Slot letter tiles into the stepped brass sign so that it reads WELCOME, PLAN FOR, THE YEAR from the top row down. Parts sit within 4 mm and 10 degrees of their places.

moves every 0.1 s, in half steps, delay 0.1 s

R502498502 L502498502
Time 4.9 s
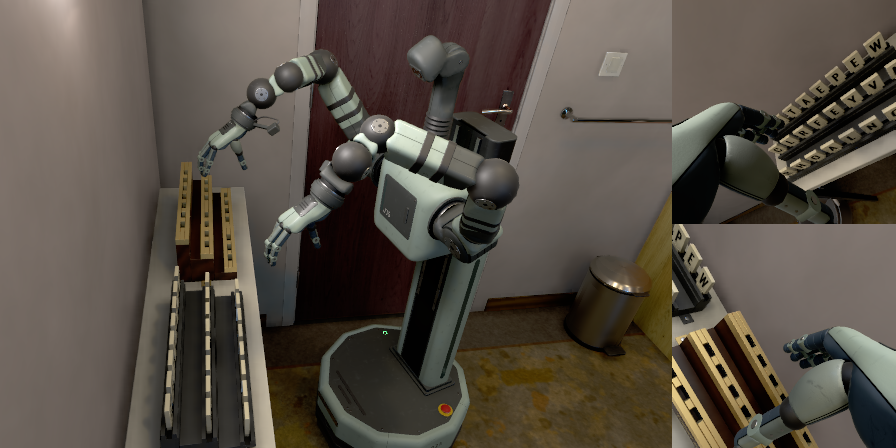C534 R452655529500600500412500453081t513490603i518589604m503590605r489590602e504610601 L498651449500600500589500546081t513510603i518411604m503411605r489410602e586611456

R502496502 L502496502
R502490502e498492498 L502490500e496490499
R502480500e498480498 L502480500e498480500
R502468500e498470498 L502468502e498470498
R502460502e498462498 L504460503e496462499
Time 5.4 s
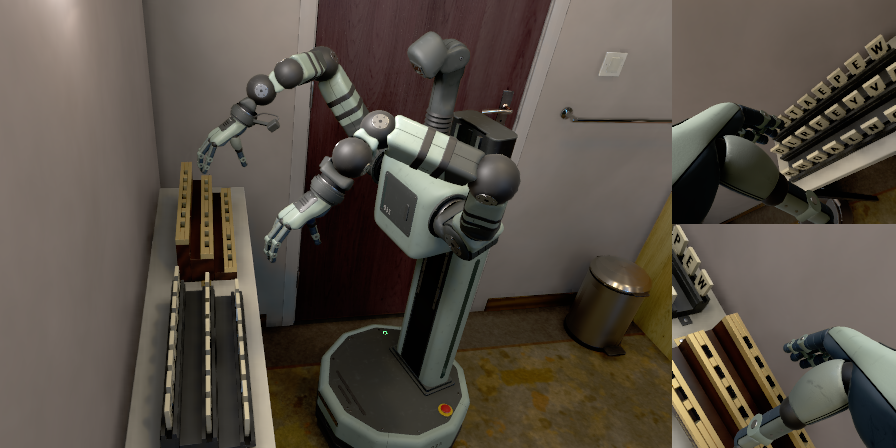C534 R451651529500600500412500453081t513490603i518589604m503590605r489590602e505606601 L497647449500600500589500546081t513510603i518411604m503411605r489410602e586607456

R502450502e501456496 L502452502e496456501
R502444502e503454494 L502444500e495452505
R504446501e501456494 L502446502e495454505
R504454501e499458496 L502452502e496458501
R502458500e499458496 L502456500e496458499
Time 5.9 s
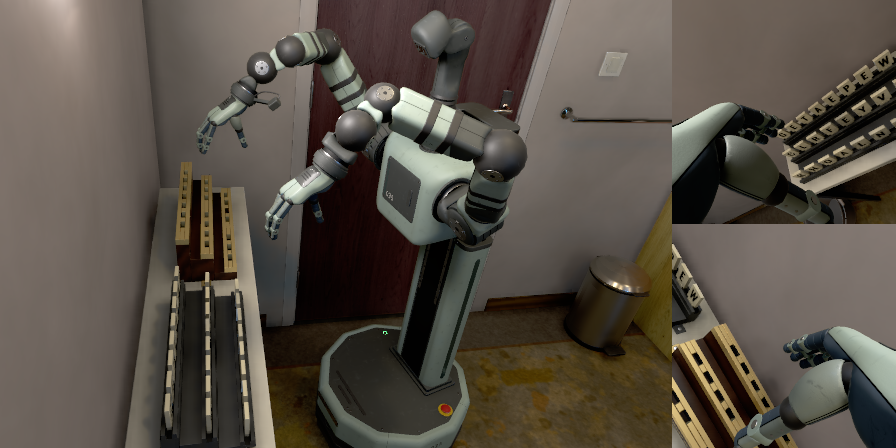C534 R452638529500600500412500453081t513490603i518589604m503590605r489590602e505594600 L498634449500600500589500546081t513510603i518411604m503411605r489410602e586595457

R500456502e498458498 L502456500e496458499
R502458502e498458498 L502458502e498458500
R502458502e498460498 L502458502e496458499
R502458502e498460498 L502458500e496460499
R502458500e496460497 L502460500e496460497
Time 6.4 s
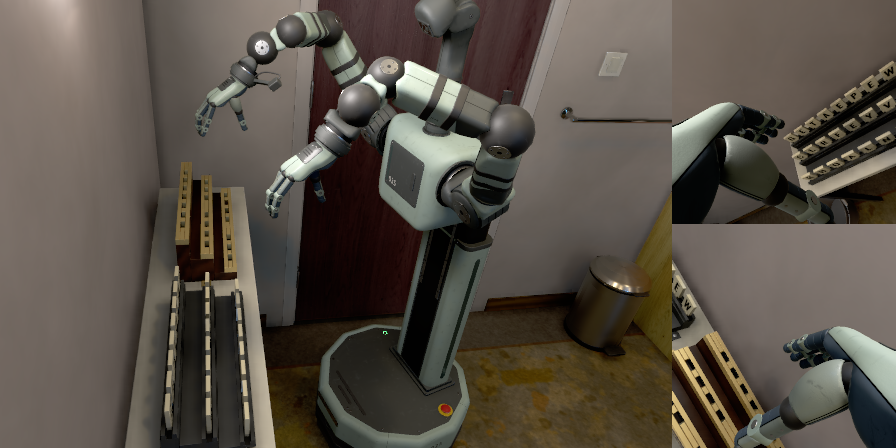C534 R451627529500600500412500453081t513490603i518589604m503590605r489590602e505583600 L497622449500600500589500546081t513510603i518411604m503411605r489410602e586584457

R502458500e496458497 L502458502e496458499
R502456500e498456498 L502454502e496456499
R504454503e498456498 L502452502e496456501
R504454503e498456498 L504454503e498456500
R502456502e498458498 L504456503e498456500
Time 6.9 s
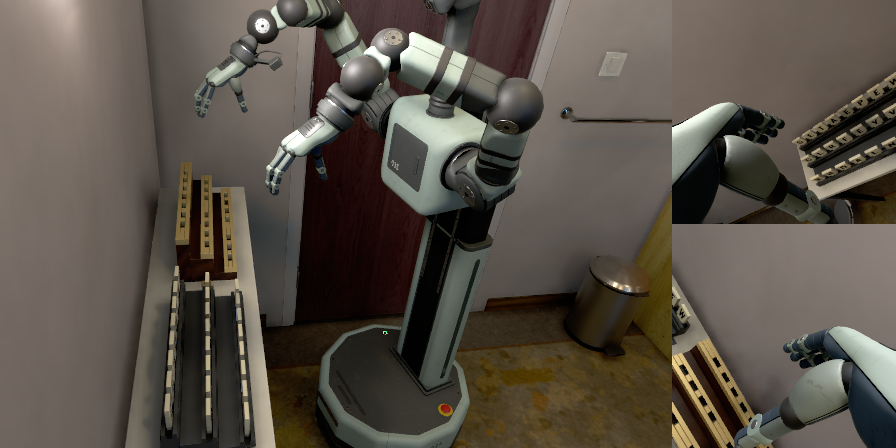C534 R452616529500600500412500453081t513490603i518589604m503590605r489590602e505571600 L497611449500600500589500546081t513510603i518411604m503411605r489410602e586572457

R502454502e499458496 L502454500e496458499
R502456500e499458496 L502458500e496458499
R502454500e499458496 L502456502e496458501
R502458502e498460498 L502456502e496458499
R504458503e498460498 L502456502e496458499
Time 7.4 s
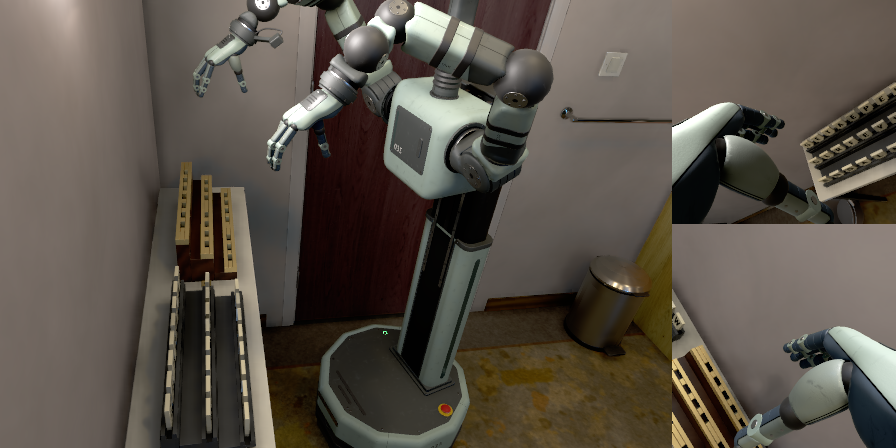C534 R451604529500600500412500453081t513490603i518589604m503590605r489590602e505560600 L497599449500600500589500546081t513510603i518411604m503411605r489410602e586561457

R502458502e498460498 L502458502e496458499
R502462502e496460497 L502464500e499460496
R502472502e494466499 L504472501e499466494
R502484500e494478499 L504484501e497480496
R502492500 L502492502
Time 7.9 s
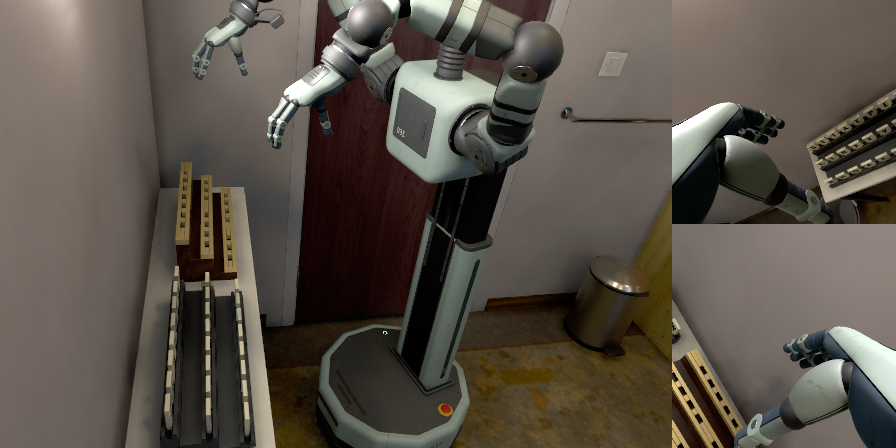C534 R452596529500600500412500453081t513490603i518589604m503590605r489590602e504551601 L498592449500600500589500546081t513510603i518411604m503411605r489410602e586551456

hold
hold
hold
hold
B501503500
B505510501
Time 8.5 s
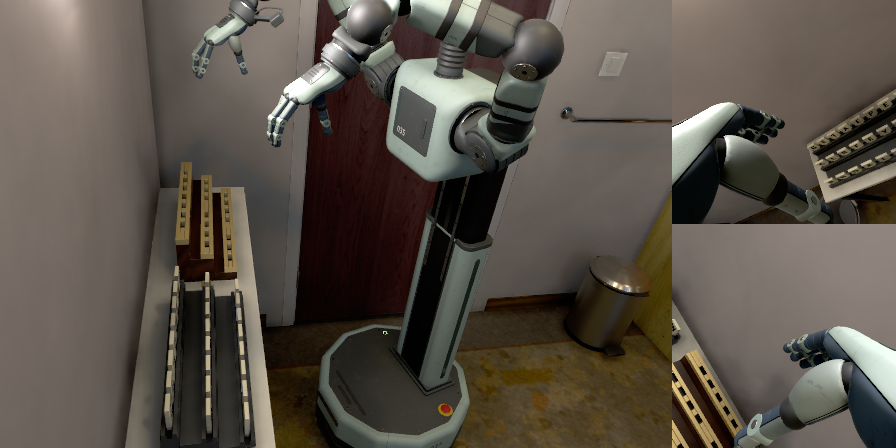C534 R451596529500600500412500453081t513490603i518589604m503590605r489590602e505551600 L497591449500600500589500546081t513510603i518411604m503411605r489410602e586551456

B510520503
B516530504
B520539505
B524547506
B527554506
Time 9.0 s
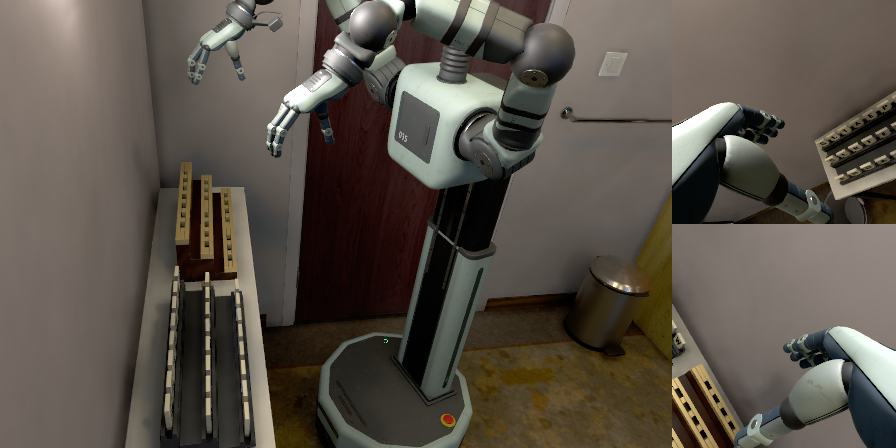C534 R452596512500600500412500452081t513490603i518589604m503590605r489590602e504551580 L499591432500600500588500548081t513510603i518411604m503411605r489410602e588552437

B529558507
B530561507
B531561508
B531560507
B529558507
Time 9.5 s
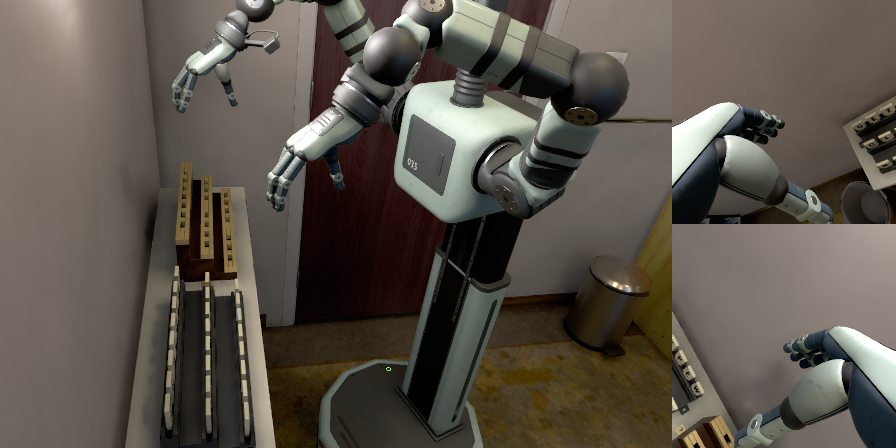C534 R454596473500600500414500449081t513490603i518589604m503590605r489590602e505551543 L503591395500600500587500550081t513510603i518411604m503411605r489410602e592551402

B527554507
B524548506
B520540505
B516532504
B511522503
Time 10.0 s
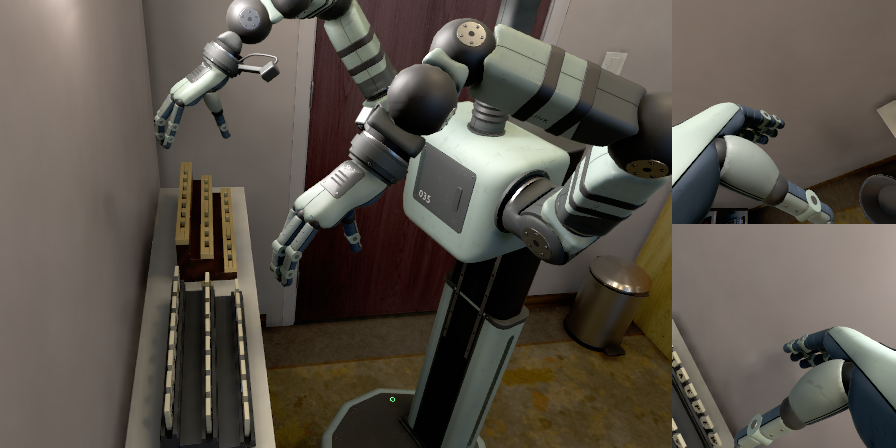C534 R457596440500600500415500447081t513490603i518589604m503590605r489590602e506551515 L508592363500600500586500552081t513510603i518411604m503411605r489410602e596551375

B506512501
hold
hold
hold
L502500500
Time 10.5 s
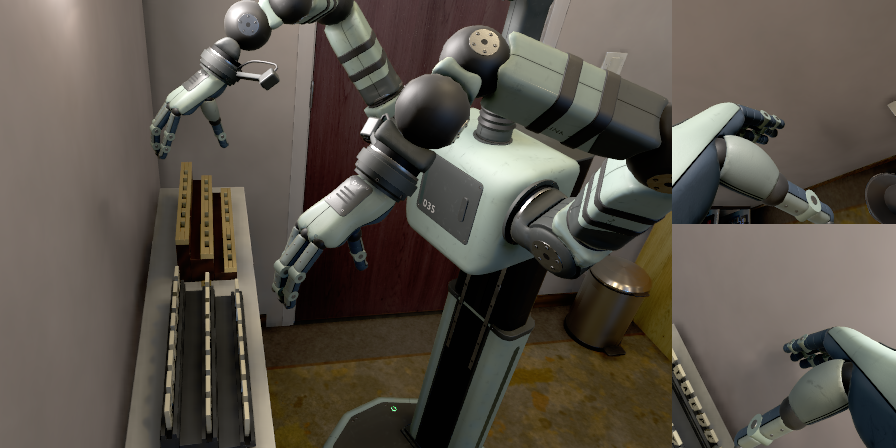C534 R457596437500600500415500447081t513490603i518589604m503590605r489590602e506551511 L508591360500600500586500552081t513510603i518411604m503411605r489410602e596551372

hold
hold
hold
hold
R503498506
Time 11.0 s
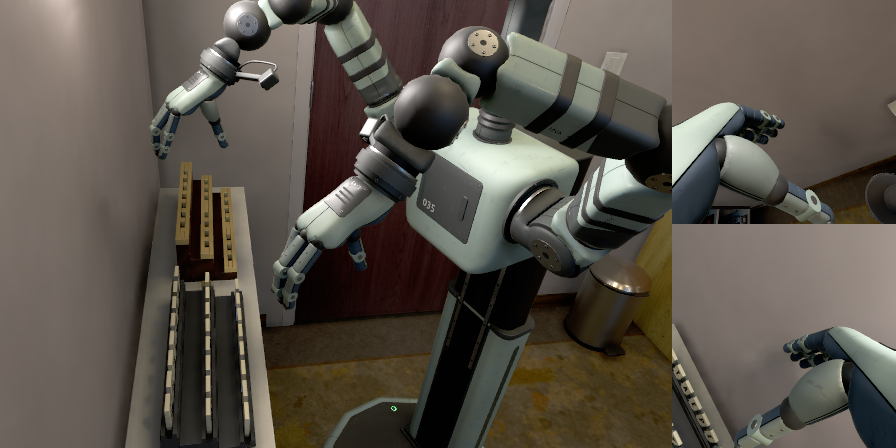C534 R457596436500600500415500447081t513490603i518589604m503590605r489590602e506551511 L508592359500600500585500552081t513510603i518411604m503411605r489410602e596551372

hold
hold
Rr500499500
Ri501500500m501500500r500483501
Ri502500500r501456489
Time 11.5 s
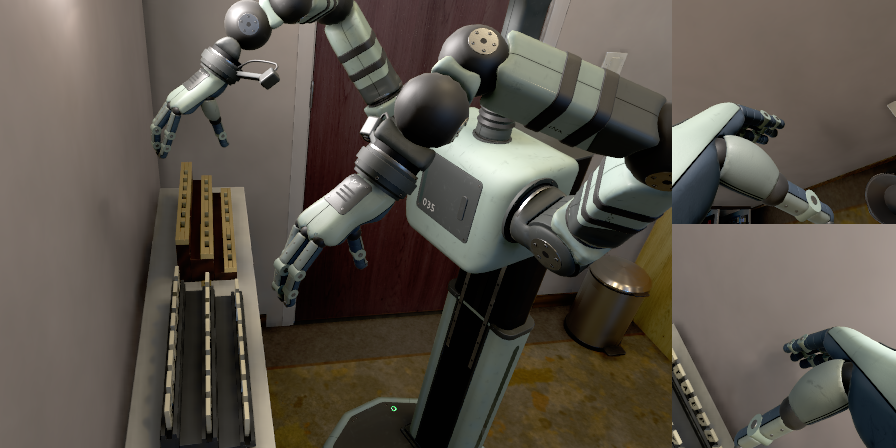C534 R457596436500600500415500447081t513490603i518589604m503590605r489589602e506551511 L508591359500600500585500552081t513510603i518411604m503411605r489410602e596551372

Rm502500500r502448464
Rr502465456
Rr501488467
hold
Rr500500495
